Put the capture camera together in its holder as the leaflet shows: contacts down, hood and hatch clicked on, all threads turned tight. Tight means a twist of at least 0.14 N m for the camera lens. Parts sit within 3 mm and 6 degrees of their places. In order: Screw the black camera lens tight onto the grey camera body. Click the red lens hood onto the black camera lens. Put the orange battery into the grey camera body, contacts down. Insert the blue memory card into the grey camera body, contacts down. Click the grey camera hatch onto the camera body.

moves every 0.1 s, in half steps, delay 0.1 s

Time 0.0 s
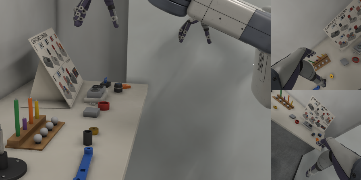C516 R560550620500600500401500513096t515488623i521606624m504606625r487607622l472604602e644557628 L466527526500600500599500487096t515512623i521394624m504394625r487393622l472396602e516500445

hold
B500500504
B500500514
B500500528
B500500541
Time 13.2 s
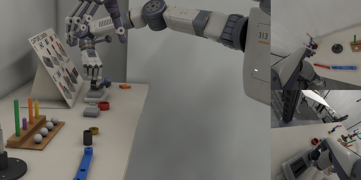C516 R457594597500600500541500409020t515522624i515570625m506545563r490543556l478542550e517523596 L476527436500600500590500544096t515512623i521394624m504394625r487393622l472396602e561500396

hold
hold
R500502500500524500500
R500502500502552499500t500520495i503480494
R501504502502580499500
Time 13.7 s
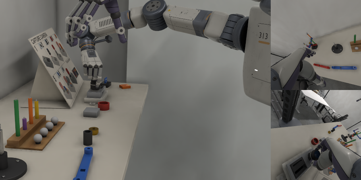C516 R457594597500600500538500407020t515522624i515570625m506545563r490543556l478542550e518523597 L476527436500600500590500544096t515512623i521394624m504394625r487393622l472396602e561500396

R503504503500594500500t501519495
R503504500498604501500e631612593
R497506497498610501500i503480495
R497504503501614502500t504519496
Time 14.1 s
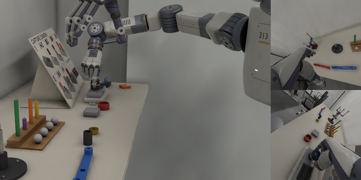C516 R458594596501600501481501402020t512522624i515569625m506545563r490543556l478542550e537531613 L476527436500600500590500544096t515512623i521394624m504394625r487393622l472396602e561500396

R497502503501612502500t505519496
R498502504501612502500
R498502504500608500500e561552506
R501504504500606500500e537550497
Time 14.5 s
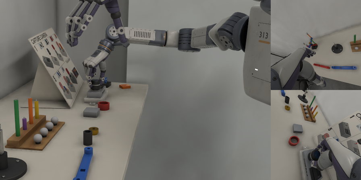C516 R457594596500600500419501441021t514521624i515569625m506545563r490543556l478542550e556551618 L476527436500600500590500544096t515512623i521394624m504394625r487393622l472396602e561500396

R500504503500606500500
R500504503502608499500
R500504503502610499500
R500504503502612499500
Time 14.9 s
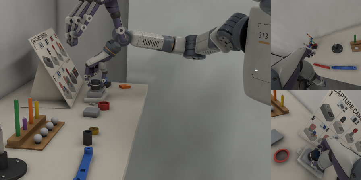C516 R457594597501600500400501507020t514522624i515570625m506545563r490543556l478542550e560557618 L476527436500600500590500544096t515512623i521394624m504394625r487393622l472396602e561500396

R501504502502616499500
R501504502502620499500e409410486
R501504502500622497500
R501504504502622496500
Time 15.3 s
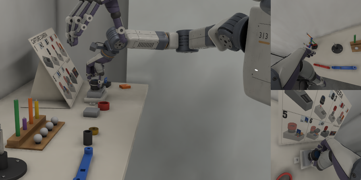C516 R457594597500600499432501574020t514522624i515570625m506545563r490543556l478542550e549548617 L476527436500600500590500544096t515512623i521394624m504394625r487393622l472396602e561500396

R504502507502622496500e379330425
R502502506503622497500t504518496i502482495
R501504502502608499500t501509498i501492498
R500504500500584497500t499500500i500501500
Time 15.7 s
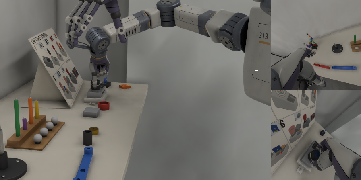C516 R457594597500600500516500599020t515522624i515569625m506545563r490543556l478542550e523516601 L476527435500600500590500544096t515512623i521394624m504394625r487393622l472396602e561500396

R500502500499536498500t499498500i501503500e469478464
R500502500499484498500t499496500i500504500
R501500502500436500500t500495500i500506500m500499503r500498502l500499502
R503500503500402500500t501496500m500499506r500497504l500499503
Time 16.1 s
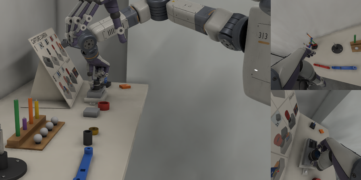C516 R457595597500600500536500593024t514519624i515573625m506545563r490543556l478542550e520513597 L475527436500600500590500544096t515512623i521394624m504394625r487393622l472396602e561500396

R501498502500400500500t501499500i500503500m500500507r500498507l501498506e585578583
R500500500500416500500m500500506l501498505
R497502497500432500500m500500506r500500503l500500502
R496504493498438501500t501500500r500500502l500500502
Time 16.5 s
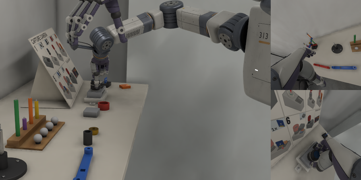C516 R458594598501600500476501597029t514516624i515577625m506544570r490541562l479539556e535526611 L476527436500600500590500544096t515512623i521394624m504394625r487393622l472396602e561500396

R498502494498426501500r500500502
R501500502500406500500l501499503
R502498506501390502500r500500502l501500502e584586509
R502498506501384502500
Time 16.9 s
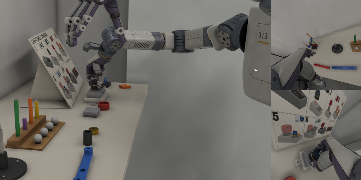C516 R457595596501600499432502573029t515517624i515577625m506544574r490541564l478539558e549554615 L475527436500600500590500544096t515512623i521394624m504394625r487393622l472396602e561500396

R501500502500386503500
R500500500500388503500
R500500500498390501500
R500500500500390500500
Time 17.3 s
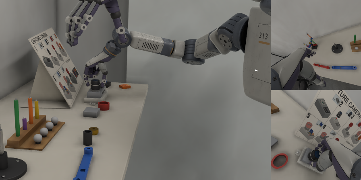C516 R457595597501600500400501506029t515517624i515577625m506544574r490541566l479539559e560562616 L476527436500600500590500544096t515512623i521394624m504394625r487393622l472396602e561500396

R500500500500388500500
R500500500500384500500
R499498498498388501500e431442494
R499498498498418501500
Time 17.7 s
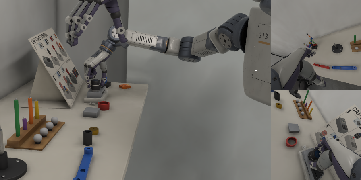C516 R457595597501600500423501437029t515517624i515577625m506544574r490541566l479539559e554558616 L476527436500600500590500544096t515512623i521394624m504394625r487393622l472396602e561500396

R500498500498450501500
R503500500498468501500
R503498500500474500500
R500500500500474500500
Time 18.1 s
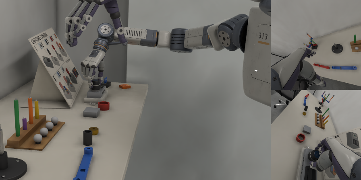C516 R457595597500600500456500410029t515517624i515577625m506544574r490541566l479539559e545550615 L476527436500600500590500544096t515512623i521394624m504394625r487393622l472396602e561500396

R499500498500474500500
R499500498500474500500
R500500500500474500500
R500500503500474500500
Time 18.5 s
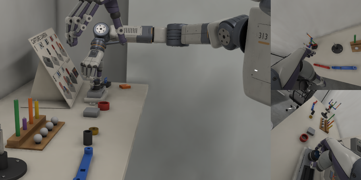C516 R457595597500600500473500404029t515517624i515577625m506544574r490541566l479539559e540543614 L476527436500600500590500544096t515512623i521394624m504394625r487393622l472396602e561500396

R501500504500470500500
R501502502500466500500
R500502497500462500500
R500500497500460500500
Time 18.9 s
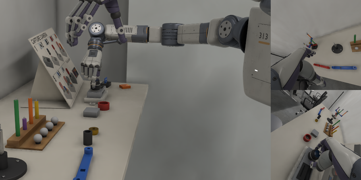C516 R457595597500600500495500400029t515517624i515577625m506544574r490541566l479539559e533547608 L476527436500600500590500544096t515512623i521394624m504394625r487393622l472396602e561500396

R500500497502460499500
R500500500502460499500t500503500i500496500
R500500500502458499500t500505500i500495500
R500500500500454500500i500495500
